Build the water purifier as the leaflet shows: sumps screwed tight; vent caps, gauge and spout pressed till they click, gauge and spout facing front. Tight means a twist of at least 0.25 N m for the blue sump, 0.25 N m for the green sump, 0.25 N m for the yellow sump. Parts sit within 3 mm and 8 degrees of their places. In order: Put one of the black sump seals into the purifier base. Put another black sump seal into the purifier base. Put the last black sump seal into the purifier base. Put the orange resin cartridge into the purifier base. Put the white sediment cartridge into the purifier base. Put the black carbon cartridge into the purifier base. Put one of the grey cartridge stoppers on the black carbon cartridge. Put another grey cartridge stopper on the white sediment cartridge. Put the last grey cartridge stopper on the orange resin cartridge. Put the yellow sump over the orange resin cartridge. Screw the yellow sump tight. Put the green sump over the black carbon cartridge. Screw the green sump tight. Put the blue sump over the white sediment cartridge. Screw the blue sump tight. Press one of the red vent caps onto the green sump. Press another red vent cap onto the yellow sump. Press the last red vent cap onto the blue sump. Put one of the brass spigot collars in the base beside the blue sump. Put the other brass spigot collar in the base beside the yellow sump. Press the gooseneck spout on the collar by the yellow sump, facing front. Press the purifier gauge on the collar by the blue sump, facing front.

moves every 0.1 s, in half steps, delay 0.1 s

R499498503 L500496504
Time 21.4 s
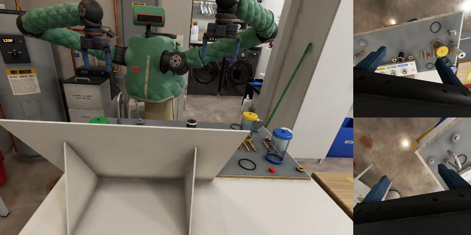C526 R417543459500600500592500460110e311505527 L543524445500600500592500460110e626493538

B502500501
B506500502
L498498501 B511500504
B517501507
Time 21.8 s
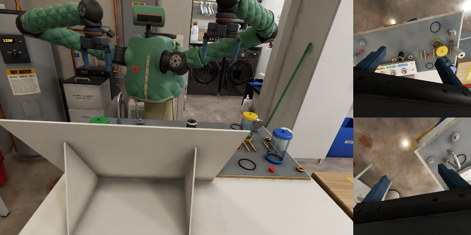C526 R417543457500600500592500461110e311505523 L543523444500600500592500461110e625493537

R498498501 B523501510
B528501511
B532501512
B534502514
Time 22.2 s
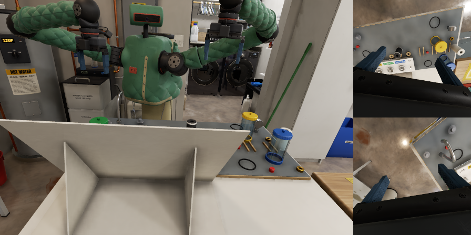C526 R418543446500600500593500463110e310505512 L545524436500600500593500463110e624493533

B537502515
B539502515
B540502516
B540502516
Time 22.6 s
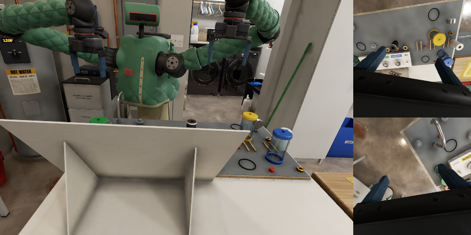C526 R420543429500600500595500467110e309505491 L547524425500600500595500467110e622493526

B539501516
B537501515
B534502514
B530501512
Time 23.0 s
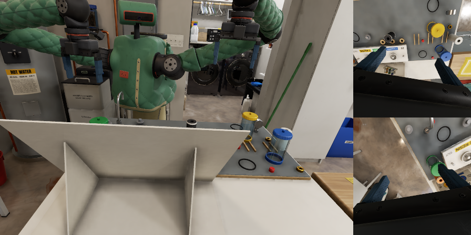C526 R423543410500600500596500472110e309504464 L550524413500600500596500472110e620493517

B526501510
B520501508
B515501506
B510500504
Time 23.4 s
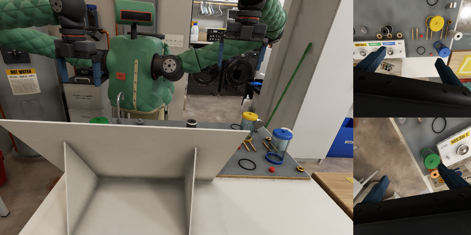C526 R425543401500600500597500475110e310504453 L552524407500600500597500475110e619493513

hold
hold
hold
hold
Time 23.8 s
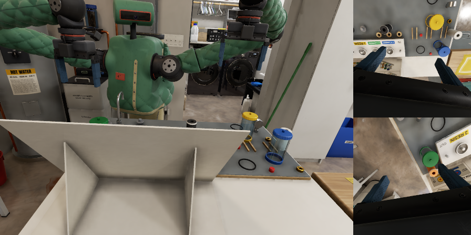C526 R425542400500600500597500475110e310504450 L552523407500600500597500475110e619493512

hold
hold
hold
hold
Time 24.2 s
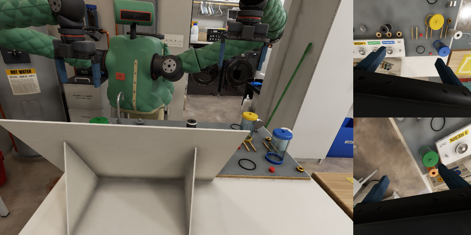C526 R425543400500600500597500475110e310505450 L552524406500600500597500475110e618493511

R502498506500500500460 L499498503500500500460
R515502509500500500460 L500512496500500500460
R534506514500498500460 L503530486500500500460
R563514521500496500460 L507554471500498500500
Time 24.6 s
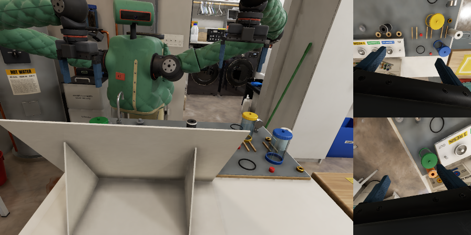C526 R429544401500600500597500476083e313505448 L552527405500600501597500475089e619494510

R589520529500494500460 L510574459500496500460
R602522535500492500460e580500459 L512586451498496501460
R600520535497492499471e582498463 L512588451497496499468
R589518534497494499500e576504465 L509586455497496499500
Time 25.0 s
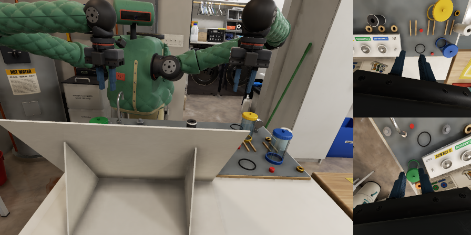C526 R447548406499600501598501480019e324504442 L555543395500600501597501477020e620499504

R574516531499494498500e570506470 L507588456497496499500
R551510522 L507590456500496500500
R532504514 L509592459500496500500
R516500506 L507596465497496499500
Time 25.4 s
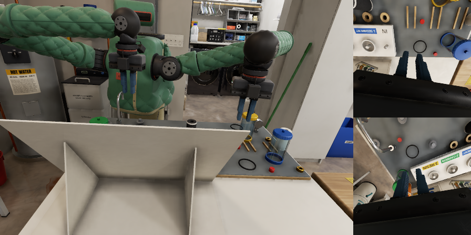C526 R461552412500600500599500483018e337503437 L557564385500600501598500480018e621506495

L505592472497496499500
R498498505 L505584481e500534465
L502570490498498501500e502532475
L501548497e500524480
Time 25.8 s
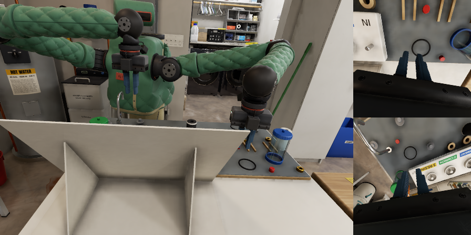C526 R463552412500600500599500483018e339503437 L558584379500600501598500483018e621514488

R499496503 L501532502
L500514504
hold
hold
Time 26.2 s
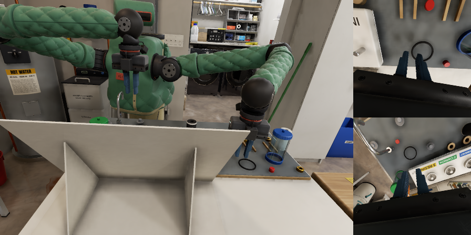C526 R463552412500600500599500483018e339503437 L558590378500600500599500483018e622517487

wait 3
R498496505
R498494505
hold
hold
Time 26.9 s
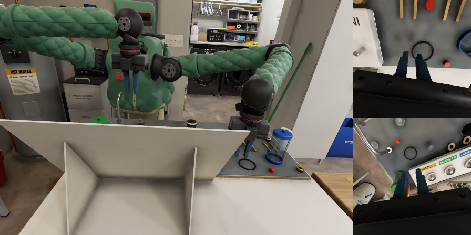C526 R463552412500600500599500483018e339503437 L558590378500600500599500483018e622517487

hold
L501506502
R497498503 L502516504
L500524504
L500528504
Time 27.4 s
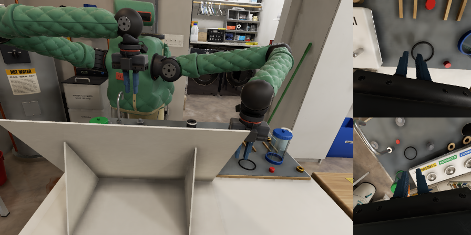C526 R463552412500600500599500483018e338503437 L559592378500600500599500483018e622518487

L501522506
L501512506
L500502504
L500500504
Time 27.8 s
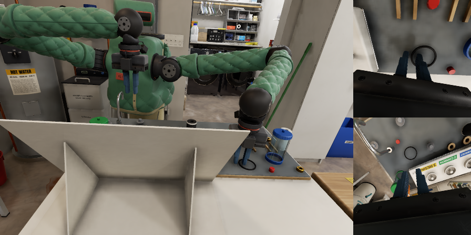C526 R463552412500600500599500483018e338503437 L559598378500600500599500483018e622520486

L500498504500498500500
L500498504500498500482
hold
hold
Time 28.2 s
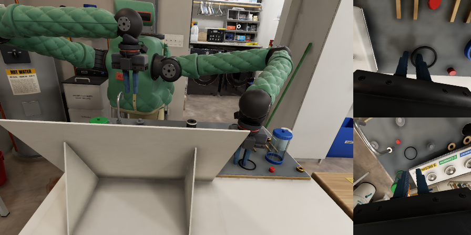C526 R462552412500600500599500483018e338503437 L559598378500600500599500484018e622520486

hold
hold
hold
L500492504
L500478504
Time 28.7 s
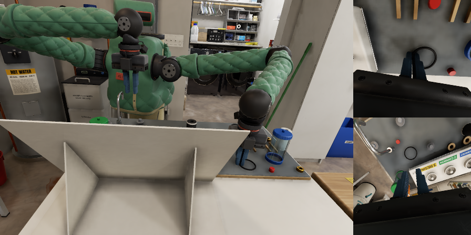C526 R462552412500600500599500483018e338503437 L559598378500600500599500484005e622520486

L495462504
L476440506
L456426508e482460477
L432434509e471438467
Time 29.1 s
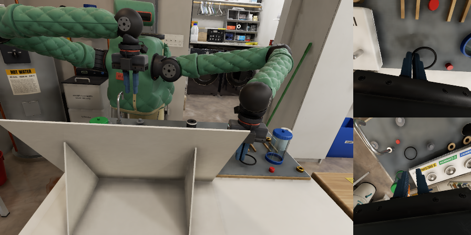C526 R463552412500600500599500483018e338503437 L557591378500600500599500484005e621518486

L411450510
L402470509
L397484509
L398492511
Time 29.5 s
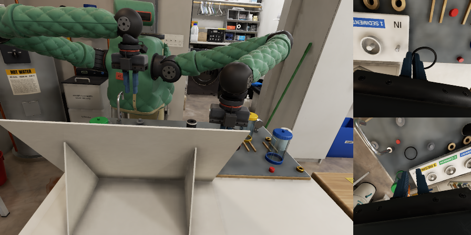C526 R462552412500600500599500483018e338503437 L537580380501600500599499484005e612499477

L398496511
L409502511
L423506509
L449510507
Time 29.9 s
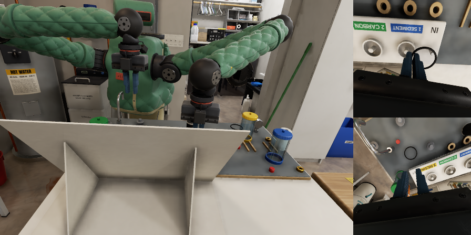C526 R462552412500600500599500483018e339503437 L518580381501600500599499484005e603490469

L471510504
L488504503
hold
hold
